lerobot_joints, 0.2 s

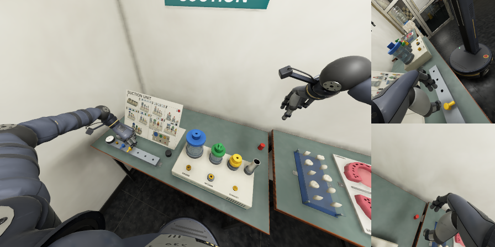R joints 113 60 -102 110 68 -80 72, 561 -299 1151, 0 0 -100, 94 -34 0, 52, tips 15 13 124, 24 80 126, 7 80 125, -10 40 66, -21 39 60. L joints 69 63 -97 66 130 -74 -114, 466 414 863, -1 -1 -100, 22 98 -1, 30, tips 15 -24 124, 24 -69 126, 7 -70 125, -10 -41 67, -21 -39 59. Torso joints 759. Base. Camera 129 15 1471, 67 13 -73, 19 -98 0
{"right_j1.pos": 112.5, "right_j2.pos": 59.8, "right_j3.pos": -102.4, "right_j4.pos": 110.1, "right_j5.pos": 68.0, "right_j6.pos": -80.0, "right_j7.pos": 71.8, "right_grip.pos": 54, "right_thumb_x.pos": 14.8, "right_thumb_y.pos": 13.1, "right_thumb_z.pos": 124.1, "right_index_x.pos": 24.0, "right_index_y.pos": 80.0, "right_index_z.pos": 125.8, "right_middle_x.pos": 6.6, "right_middle_y.pos": 80.1, "right_middle_z.pos": 124.9, "right_ring_x.pos": -9.8, "right_ring_y.pos": 40.4, "right_ring_z.pos": 66.0, "right_little_x.pos": -21.5, "right_little_y.pos": 38.9, "right_little_z.pos": 59.6, "left_j1.pos": 69.2, "left_j2.pos": 62.7, "left_j3.pos": -96.8, "left_j4.pos": 65.8, "left_j5.pos": 130.0, "left_j6.pos": -74.4, "left_j7.pos": -113.6, "left_grip.pos": 31, "left_thumb_x.pos": 15.0, "left_thumb_y.pos": -24.3, "left_thumb_z.pos": 124.4, "left_index_x.pos": 23.7, "left_index_y.pos": -69.4, "left_index_z.pos": 125.6, "left_middle_x.pos": 6.7, "left_middle_y.pos": -69.7, "left_middle_z.pos": 125.1, "left_ring_x.pos": -9.9, "left_ring_y.pos": -40.5, "left_ring_z.pos": 66.6, "left_little_x.pos": -21.4, "left_little_y.pos": -39.0, "left_little_z.pos": 59.5, "t1.pos": 759.1, "forward.pos": 0.0, "left.pos": 0.0, "turn_left.pos": 0.0}

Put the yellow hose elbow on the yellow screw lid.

{"right_j1.pos": 112.5, "right_j2.pos": 59.9, "right_j3.pos": -102.5, "right_j4.pos": 110.2, "right_j5.pos": 67.9, "right_j6.pos": -79.9, "right_j7.pos": 71.8, "right_grip.pos": 54, "right_thumb_x.pos": 14.5, "right_thumb_y.pos": 13.8, "right_thumb_z.pos": 124.9, "right_index_x.pos": 24.0, "right_index_y.pos": 79.9, "right_index_z.pos": 125.8, "right_middle_x.pos": 6.6, "right_middle_y.pos": 80.3, "right_middle_z.pos": 125.1, "right_ring_x.pos": -9.8, "right_ring_y.pos": 40.5, "right_ring_z.pos": 65.8, "right_little_x.pos": -21.1, "right_little_y.pos": 39.4, "right_little_z.pos": 59.3, "left_j1.pos": 67.2, "left_j2.pos": 60.1, "left_j3.pos": -96.9, "left_j4.pos": 58.5, "left_j5.pos": 131.5, "left_j6.pos": -75.7, "left_j7.pos": -119.3, "left_grip.pos": 32, "left_thumb_x.pos": 15.1, "left_thumb_y.pos": -24.4, "left_thumb_z.pos": 124.4, "left_index_x.pos": 23.6, "left_index_y.pos": -68.8, "left_index_z.pos": 125.7, "left_middle_x.pos": 6.6, "left_middle_y.pos": -69.8, "left_middle_z.pos": 125.1, "left_ring_x.pos": -9.9, "left_ring_y.pos": -40.1, "left_ring_z.pos": 66.0, "left_little_x.pos": -20.7, "left_little_y.pos": -39.1, "left_little_z.pos": 59.0, "t1.pos": 759.9, "forward.pos": -0.1, "left.pos": 0.0, "turn_left.pos": 0.0}
